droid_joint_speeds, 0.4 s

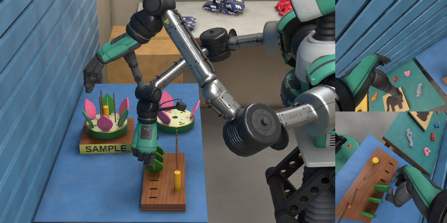R joints 79 24 -92 77 85 -68 -33, 500 -54 908, 0 -41 -91, 9 91 -41, 8, tips 17 31 106, 18 64 108, 6 43 74, -10 40 66, -21 39 60. L joints 91 41 -44 86 60 -104 30, 556 246 1306, 1 0 -100, -100 0 -1, 96, tips 15 12 123, 21 -106 124, 4 -106 125, -13 -107 122, -28 -104 102. Torso joints 335. Base. Camera 396 1381 1831, 3 -88 -47, -100 -3 -1

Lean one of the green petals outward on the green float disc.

[-0.12, 0.05, -0.03, -0.03, -0.06, 0.11, -0.07, 0.92, 0.000, 0.000, 0.000, 0.000, 0.000, 0.000, 0.000, 0.000, 0.000, 0.000, 0.000, 0.000, 0.000, 0.000, 0.000, 0.00, 0.00, 0.00, 0.00, 0.00, 0.00, 0.00, 0.00, 0.000, 0.000, 0.000, 0.000, 0.000, 0.000, 0.000, 0.000, 0.000, 0.000, 0.000, 0.000, 0.000, 0.000, 0.000, 0.000, 0.000, 0.000, 0.000]
